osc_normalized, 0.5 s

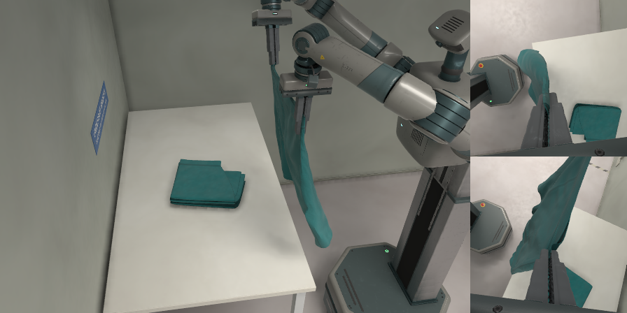R 612 -158 1426, 0 43 -90, 97 24 11, 3. L 613 195 1379, 0 -3 -100, 100 0 0, 4. Base. Camera 926 1119 2007, -11 -79 -60, -99 14 -1

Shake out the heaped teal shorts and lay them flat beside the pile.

[0.097, 0.002, 0.088, 0.000, 0.000, 0.000, 0.95, 0.087, 0.003, 0.086, 0.000, 0.000, 0.000, 0.93, 0.000, 0.000, 0.000]
